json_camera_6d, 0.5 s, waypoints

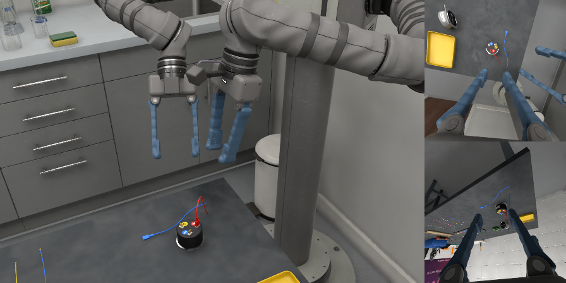R -77 20 911, 5 100 -3, 100 -5 4, 64. L 17 14 819, -18 88 45, -47 -47 74, 36. Camera 647, -3 -84 -55
{"right": {"position": [-0.077, 0.020, 0.911], "rotation": [-0.035, 0.035, 0.999, 0.998, -0.050, 0.037], "gripper": 0.064}, "left": {"position": [0.017, 0.014, 0.819], "rotation": [-0.864, 0.081, -0.496, -0.471, -0.475, 0.743], "gripper": 0.036}}

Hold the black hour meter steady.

{"right": {"position": [-0.087, 0.078, 0.895], "rotation": [-0.142, 0.231, 0.963, 0.973, -0.144, 0.179], "gripper": 0.064}, "left": {"position": [-0.023, 0.061, 0.820], "rotation": [-0.419, 0.246, -0.874, -0.903, -0.217, 0.372], "gripper": 0.036}}
